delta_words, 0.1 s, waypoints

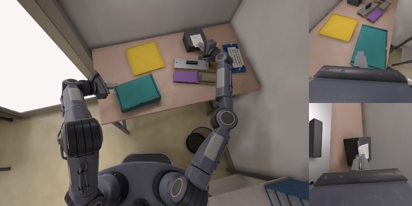R 278 803 631, -33 50 80, -11 -87 49, 6. L -202 753 341, 64 67 38, 51 -1 -86, 0. Base. Camera 891, 0 95 31, 100 0 0

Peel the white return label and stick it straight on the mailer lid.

R right 0 tipaway 0 close 6 L right 0 open 1 B500500500
